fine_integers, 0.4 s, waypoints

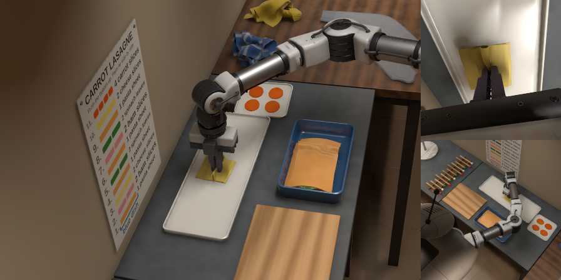R 845 91 821, 1 -1 -100, -100 -2 -1, 4. Base. Camera 403 1284 1980, 27 -72 -64, -96 -28 -9
84485,9113,82122,22397,-21936,226,381,0,0,0

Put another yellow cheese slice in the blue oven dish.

81244,8370,88312,22398,-21934,228,0,-3,1,0
